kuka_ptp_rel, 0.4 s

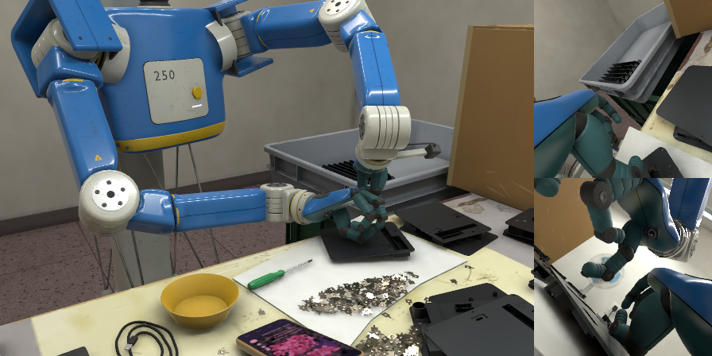R joints 38 17 -67 88 -59 -68 94, 635 50 792, 87 1 -49, 48 8 87, 0, tips 20 39 103, 18 62 108, 6 34 76. L joints 98 26 -117 65 -57 98 9, 555 146 795, 1 10 -99, 79 -61 -6, 34, tips 15 -10 115, 15 -84 116, 6 -34 76. Torso joints 502. Base. Camera 1022 -606 1155, -67 66 -33, 70 71 0

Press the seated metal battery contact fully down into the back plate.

L: GRIP(34.6)
